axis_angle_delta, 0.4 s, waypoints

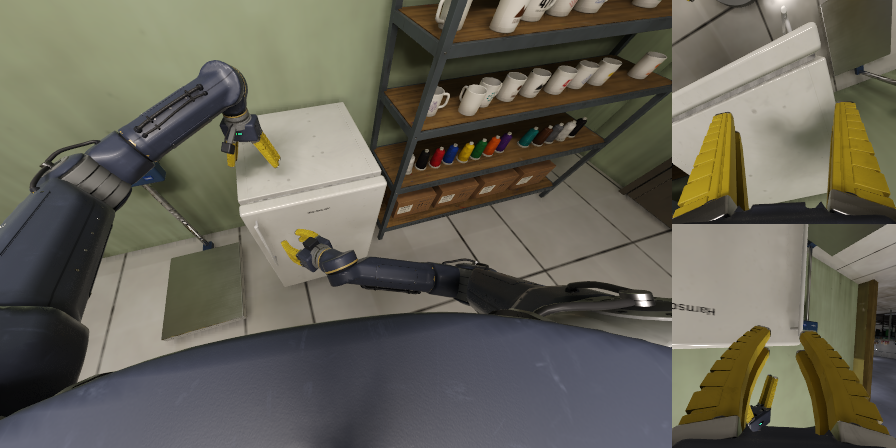R 456 80 825, 67 57 -47, -63 77 5, 36. L 674 168 971, 0 0 -100, 16 99 0, 110. Camera 89 -10 1471, 54 -8 -84, -14 -99 0

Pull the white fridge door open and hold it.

right position: 5.6 11.0 -5.5; rotation: 0.25 -0.78 0.58 8.2; gripper: 3.3
